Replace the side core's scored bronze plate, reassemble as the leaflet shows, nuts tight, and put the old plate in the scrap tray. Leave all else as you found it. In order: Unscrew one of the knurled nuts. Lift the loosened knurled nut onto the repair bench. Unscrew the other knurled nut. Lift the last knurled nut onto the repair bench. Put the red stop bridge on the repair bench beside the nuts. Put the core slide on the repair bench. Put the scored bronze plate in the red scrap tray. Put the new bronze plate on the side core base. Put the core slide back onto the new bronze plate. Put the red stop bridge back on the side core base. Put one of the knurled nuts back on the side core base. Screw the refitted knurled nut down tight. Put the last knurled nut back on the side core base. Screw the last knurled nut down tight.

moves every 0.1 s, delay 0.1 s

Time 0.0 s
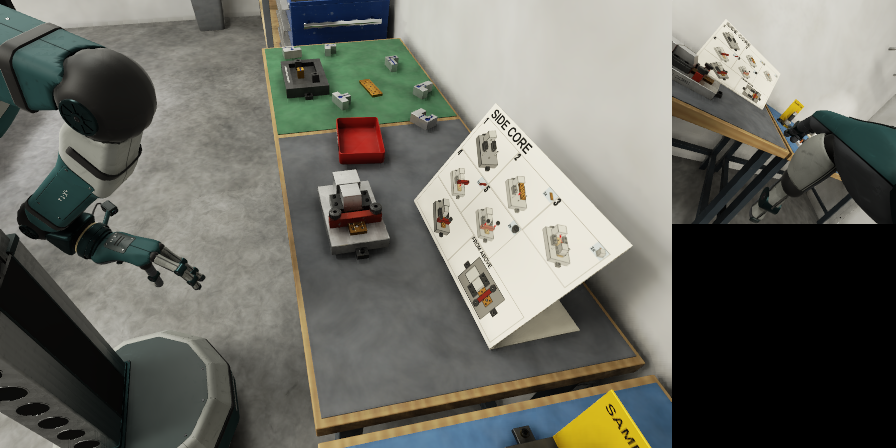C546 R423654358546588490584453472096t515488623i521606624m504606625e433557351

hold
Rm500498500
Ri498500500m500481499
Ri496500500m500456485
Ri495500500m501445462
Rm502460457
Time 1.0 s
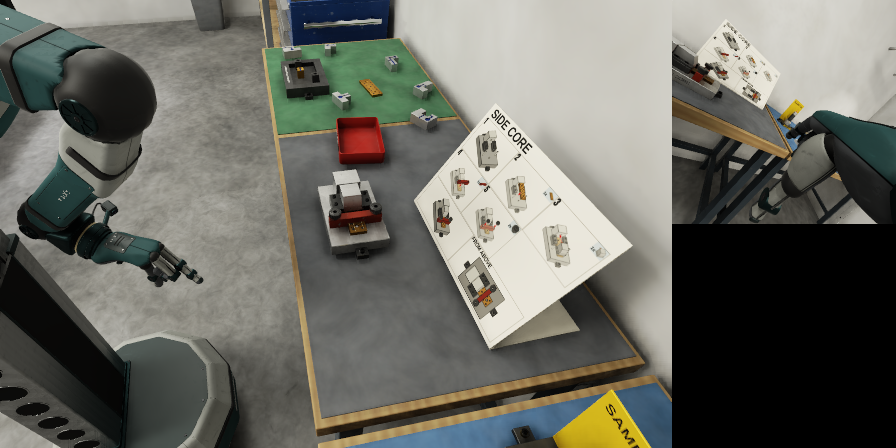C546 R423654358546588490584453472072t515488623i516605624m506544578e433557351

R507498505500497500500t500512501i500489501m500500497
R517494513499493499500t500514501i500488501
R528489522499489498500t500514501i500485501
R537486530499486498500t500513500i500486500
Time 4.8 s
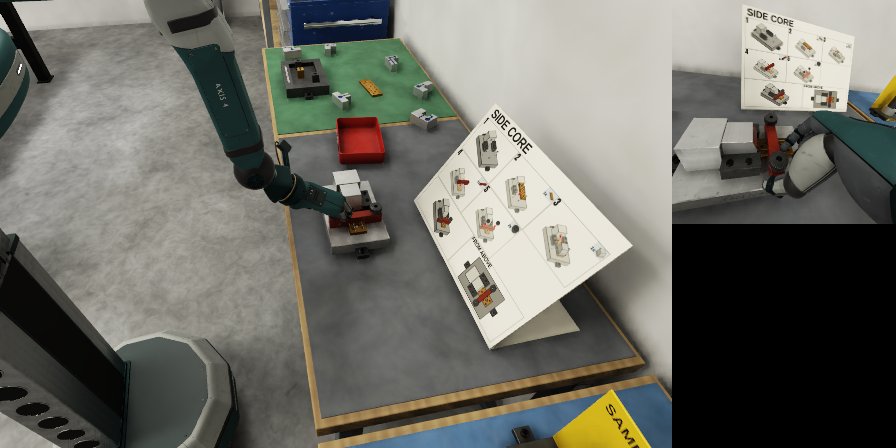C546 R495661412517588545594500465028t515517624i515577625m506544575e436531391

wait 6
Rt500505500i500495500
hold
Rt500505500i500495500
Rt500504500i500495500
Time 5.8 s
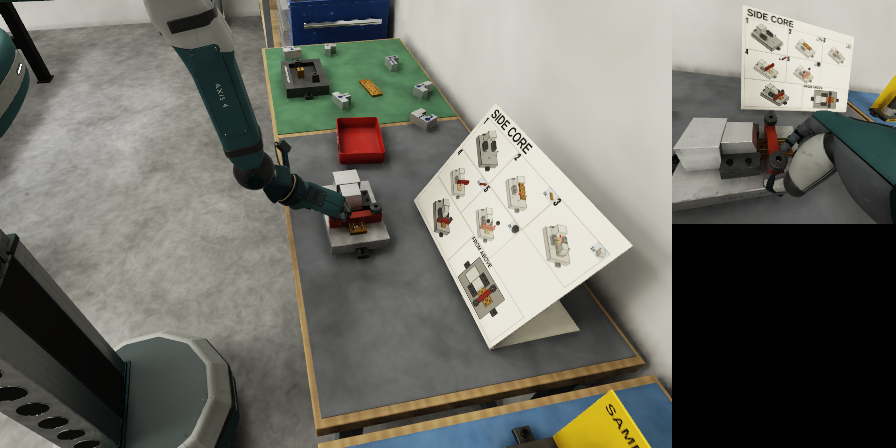C546 R495661411517588545594500465024t515520624i515574625m506543574e436532391

Rt500504500i500495500
Rt500504500i500495500
Rt500504500i500495500
Rt500504500i500499500
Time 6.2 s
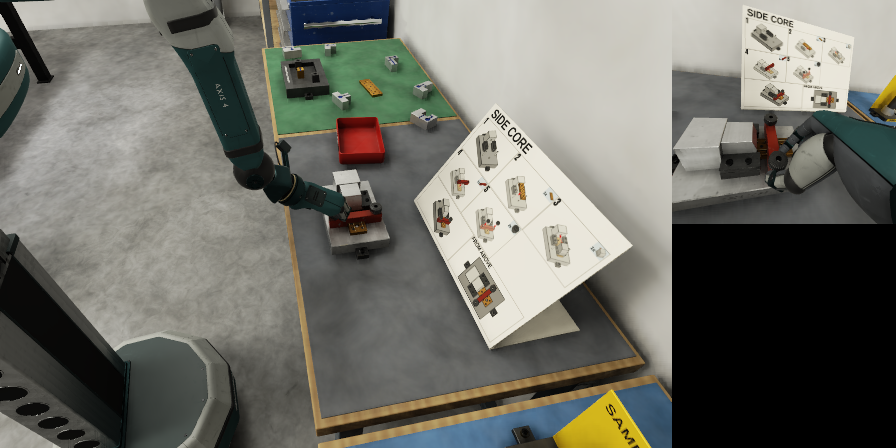C546 R495661411517588545594500465017t515524624i515569626m506543574e436532391

Rt500505500i500501500
Rt500505500
Rt500506498i501491498
Rt502521493i504474492m500500497
Rt504535484i507462482
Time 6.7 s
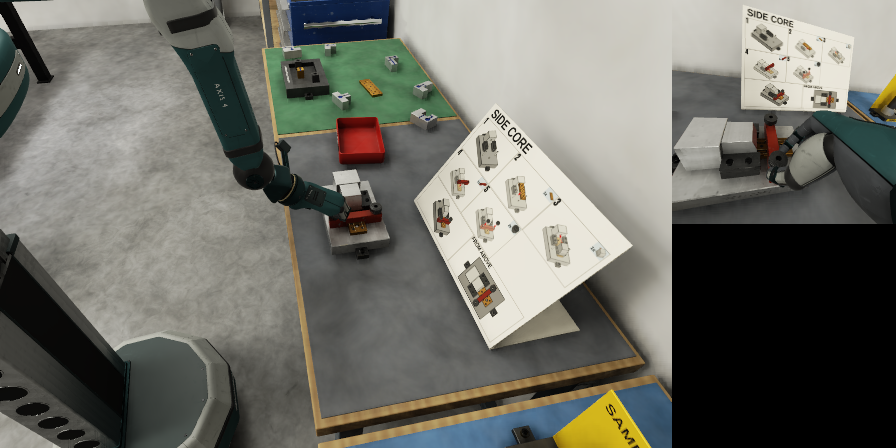C546 R495661411517588545594500465012t516529625i515569626m506544574e436532391

Rt505539480i508459478m500500497
R501499500496497501500t505540480m500500497
R502499501490490503500t505537482i508462481m500500497
R503499502485484504500t504533485i506466484m500500497
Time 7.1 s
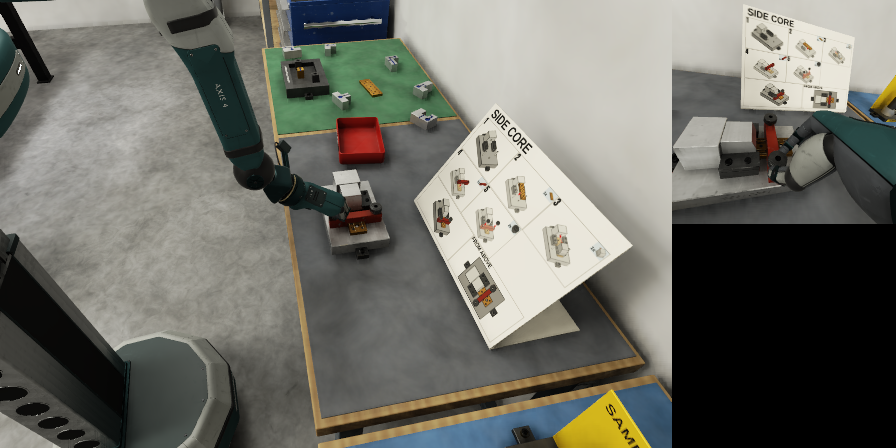C546 R495661411516589543594500466009t515531624i515566625m506544571e436531391

R503499503483482504500t504534484i507465484m500500497
R502499503483481503500t504538481i507462481m500500497
R502499504484480502500t505540480i508460479m500500497
R501499504484479500500t504537482i507463482m500500497
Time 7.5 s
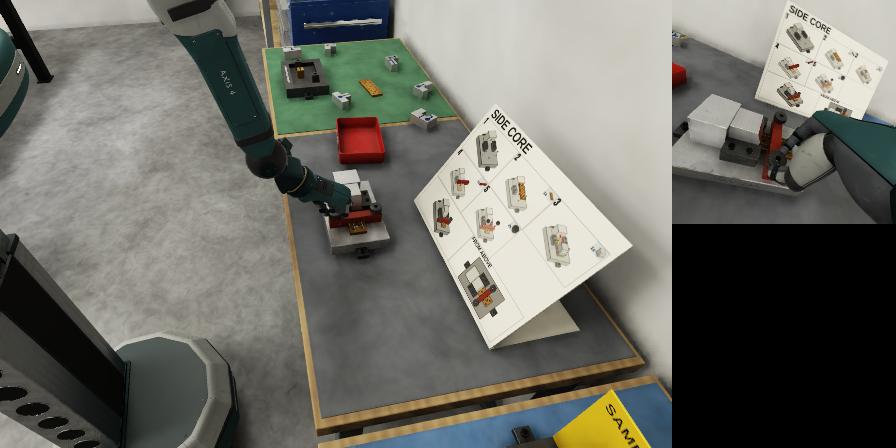C546 R495661411503597524600500490009t516530624i515565625m506544567e436528391

R501499504485479499500t503531487i506469487m500500497
R500499504485479498500t504534484i507466484m500501498
R499499504486479497500t503531487i506469487
R499500504486479496500t504534484i507465484m500501499
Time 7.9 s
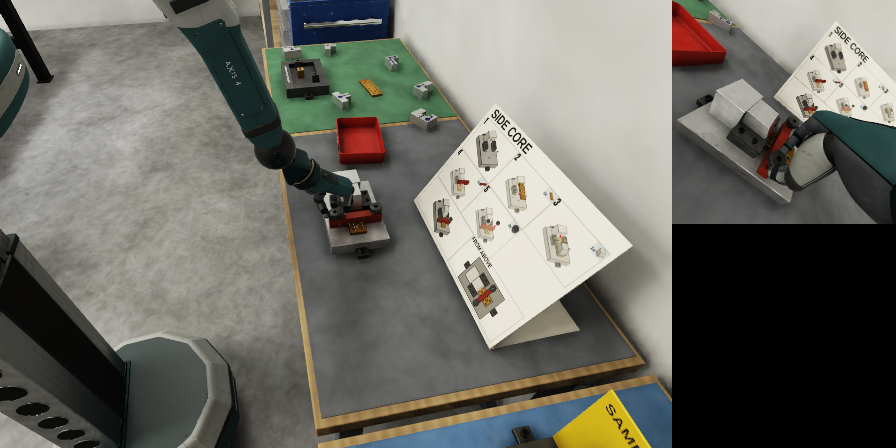C546 R495661411500600502598500520009t516530624i515566625m506544563e435527393

R499500504486479495500t504538481i507462481
R498500504487480493500t505539480i508460479
R497500504487480492500i508461479
R497500503489484494500
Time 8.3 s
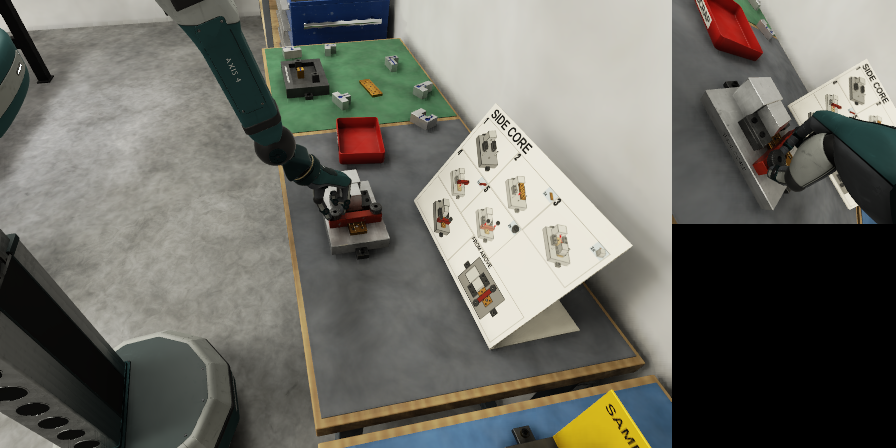C546 R496661412510598484588500548009t515531624i515565625m506545562e435527395

R498500502494492497500
hold
hold
R499500501500500500500t504531487i506469487
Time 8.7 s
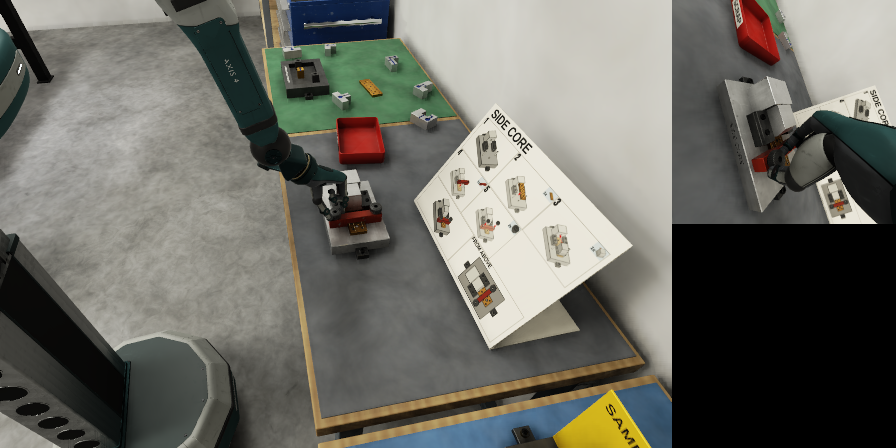C546 R496661412518595476580500560009t515531624i515565625m506545562e435528396

Rt501511497i502489497
Rt500499500i500501500
Rt500497500i500503500
R499500501t500496500i500505500
Rt501483500i501516500m500499505
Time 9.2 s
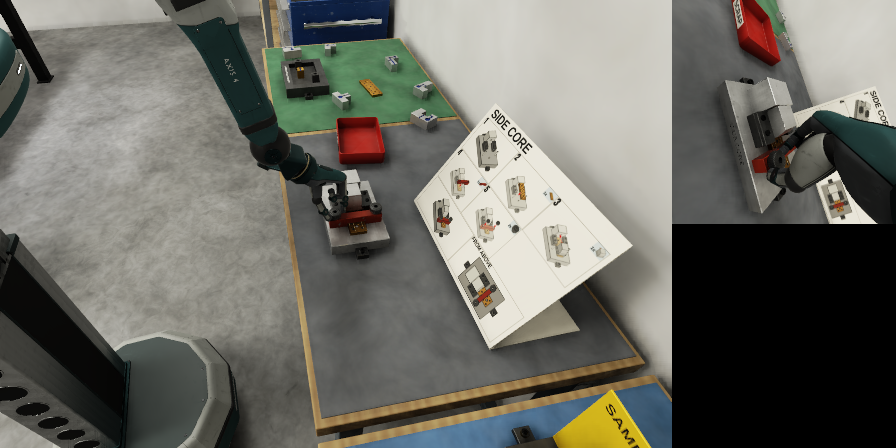C546 R495661412518595476580500561014t514527624i515568625m506545562e435528396

Rt501481499i500514500m500498507
Rt500489500i500507500m500499509
Rt500498500m500500506
Rm500500504
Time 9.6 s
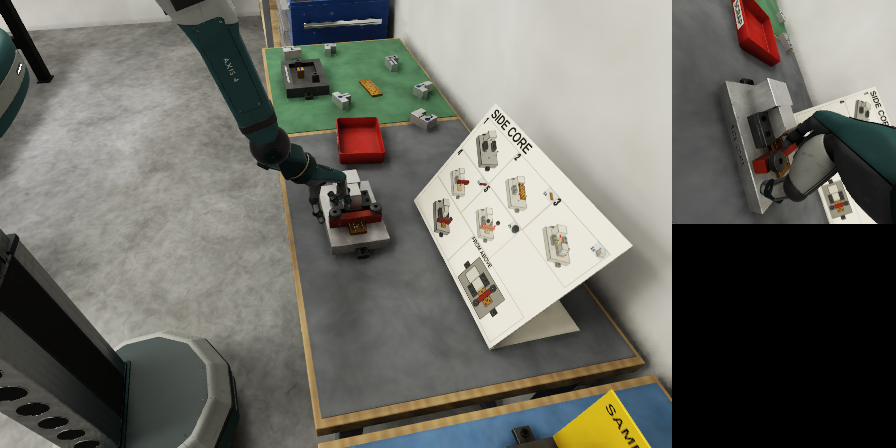C546 R495661412518595476580500561036t515511624i515581625m506543571e435528396

R500500500501502501500t500502500m500500503
R500499499506508504500
R502499498511516506500
R502499497513520507500
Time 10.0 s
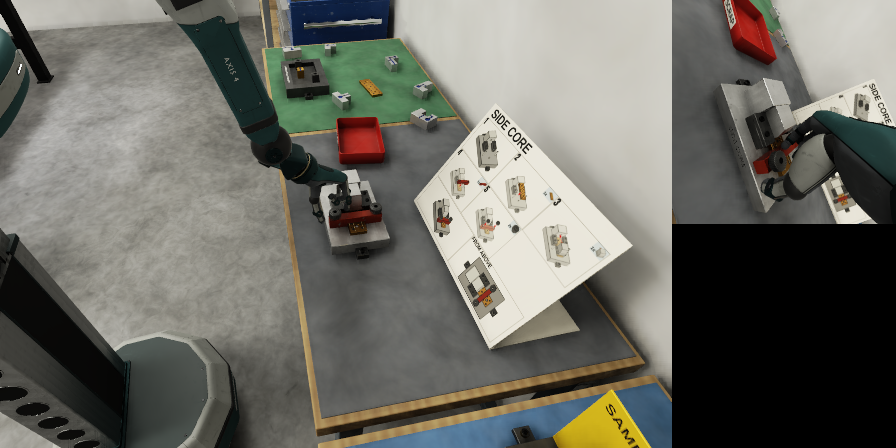C546 R495661412513597480584500554034t515513624i515580625m506543574e435527396

R502500497514521507500
R502499498514521505500
R501500498513520504500
R500500498509513502500
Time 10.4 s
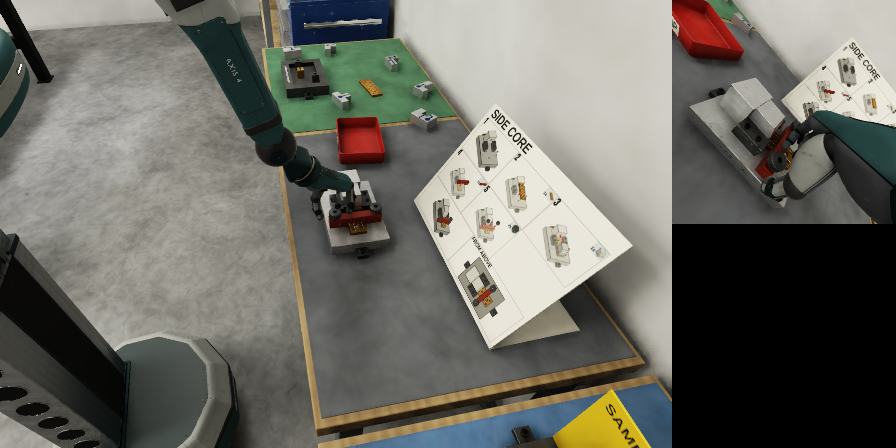C546 R495661412500600501597500523034t515513624i515580625m506543574e435527393

hold
hold
hold
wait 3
R487500504
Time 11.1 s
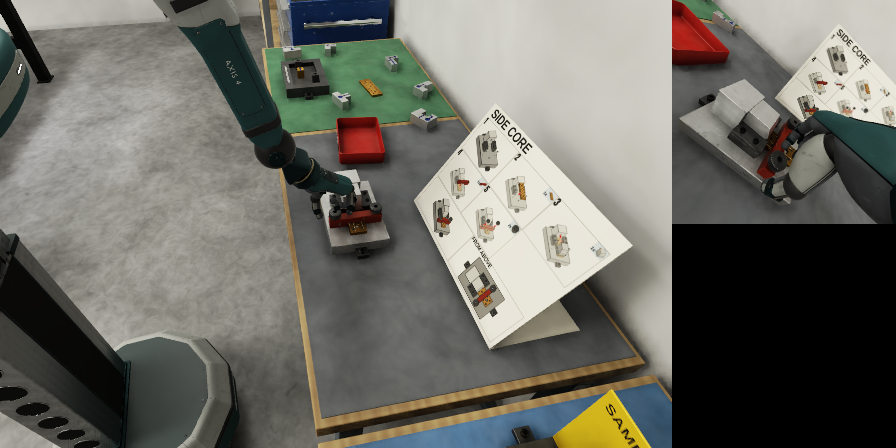C546 R495661412500600504598500518034t515513624i515580625m506543574e435527393

R476500507501499501500
R476500507501500501500
R483500505501500501500
R485501499i501493500
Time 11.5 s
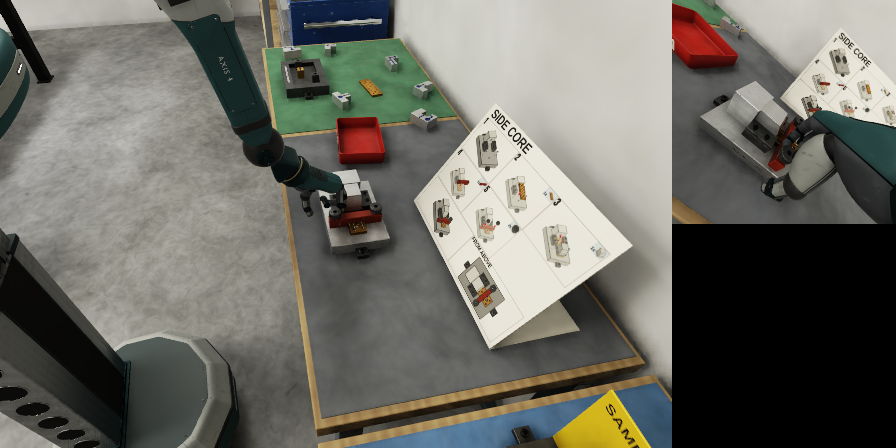C546 R489661414499600505598500519037t515513624i515586625m506543574e435525395

R487500493i500491500
R490500488499500500500i499490500
R495500484498500500500i498491499
R502501481498501500500
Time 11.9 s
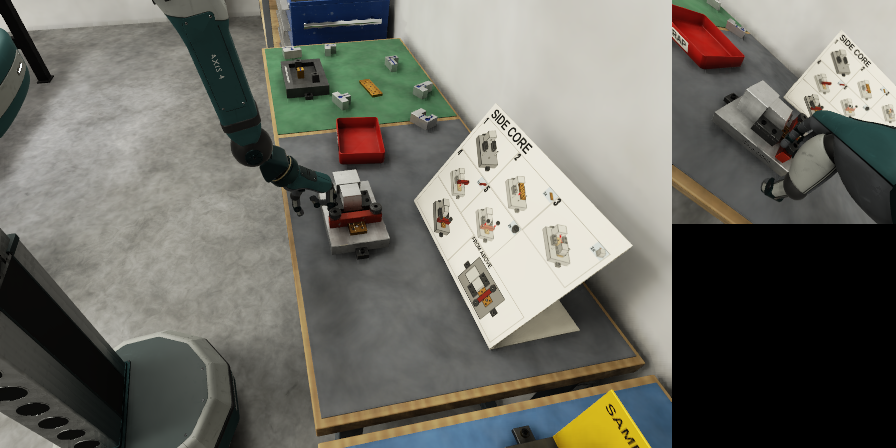C546 R484661413499600505598500520034t515513624i518580626m506543574e434524395

R508501483498501500500i498500499
R512500488i498504500
R514500493i498507501
R515500500i498510501
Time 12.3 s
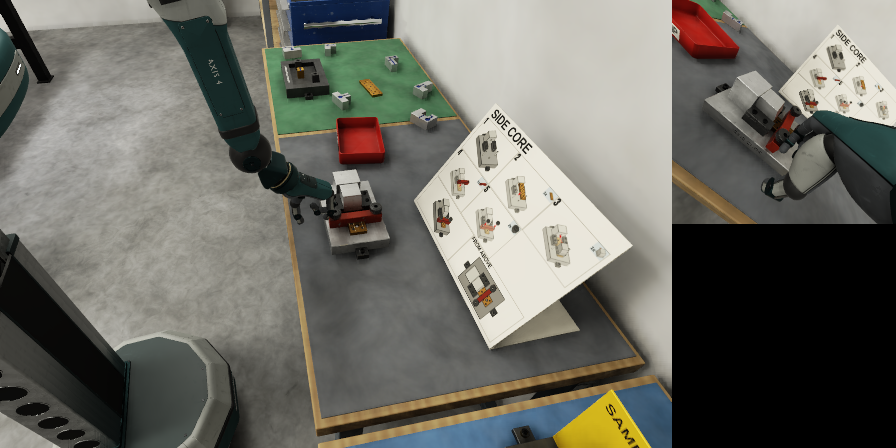C546 R485661407500600502598500519029t515513624i515571624m506543574e435524392

R514500505i499512501
R510500511501500500500i500512501
R505500516i500510501
R498500519502499500500i502505500
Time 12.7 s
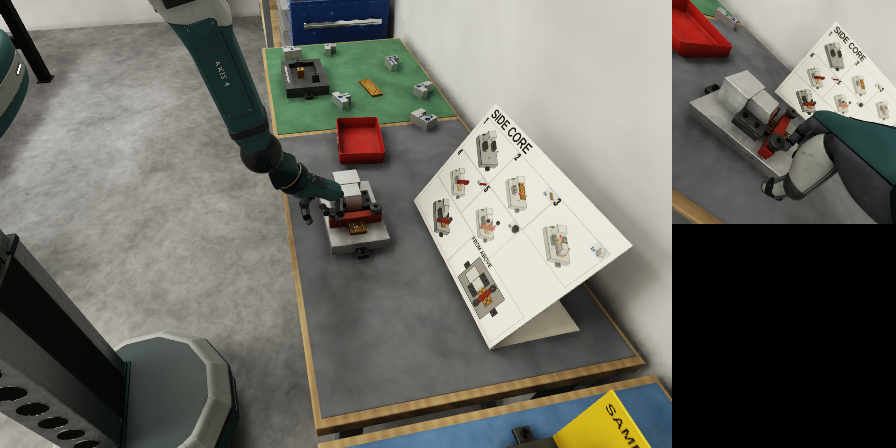C546 R490661407499600503598500518034t515514624i513581625m506543574e435525391

R493500517i503500500
R490500510502500501500i502496500
R489500505i501494500
R488500499i501492500
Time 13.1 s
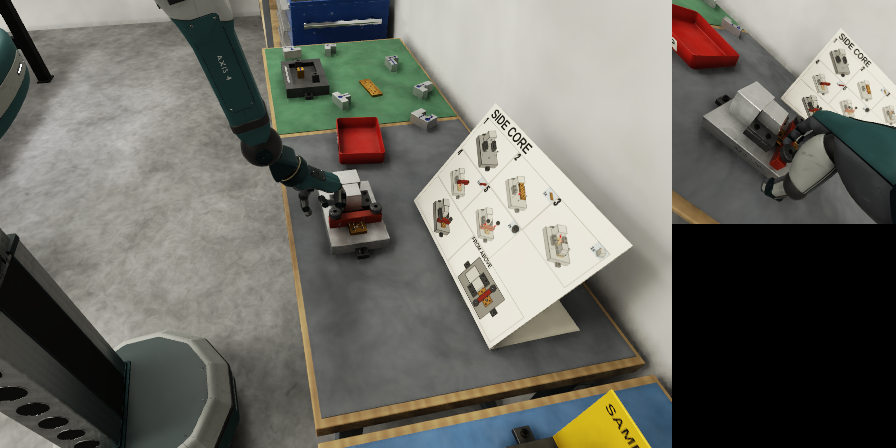C546 R488661414499600505598500519037t515513624i515588625m506543574e435525395

R487500494499500500500i500491500
R491500488i499490500
R495500484498500500500i499491500
R502500481498501500500i498493500
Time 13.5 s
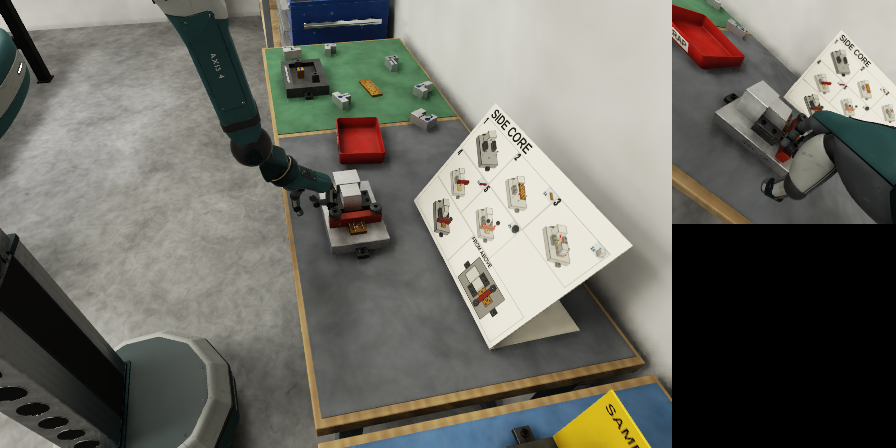C546 R484661413499600505598500520035t515513624i518582625m506543574e434523395

R508501481498501500500i498498500
R513500487i497502500
R515500493i497507500
R515500500i497509501
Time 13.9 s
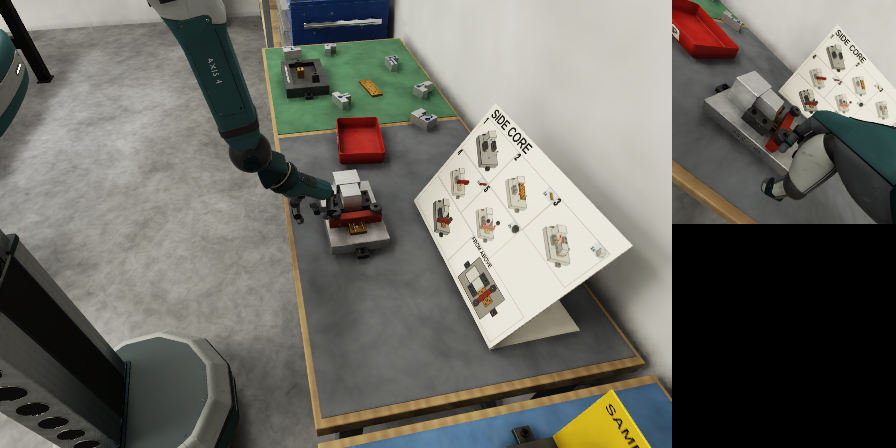C546 R485661407499600502598500519028t515514624i516571625m506543574e435523392

R514500505i498512501
R510500511501500500500i499513501
R505500517501499500500i500513500
R499500519502499500500
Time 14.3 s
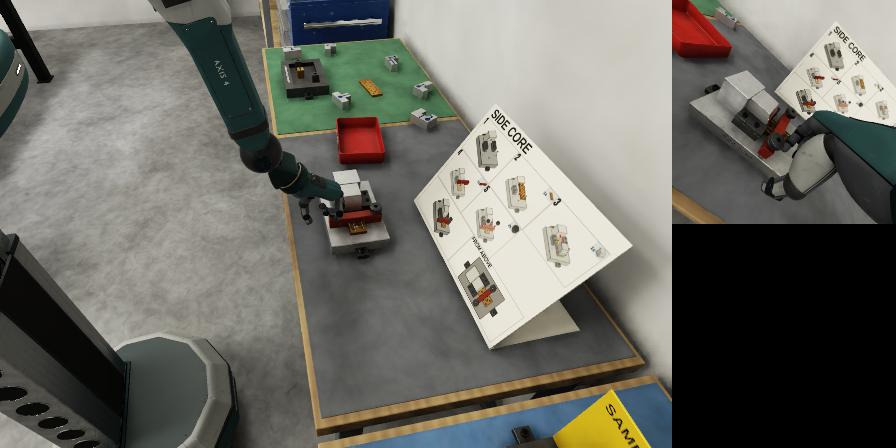C546 R490661407499600503598500518033t515514624i513580626m506543574e435524391

R494500517i502501500
R490500511i502496500
R489500505501500500500i502494500
R488500499i501492500
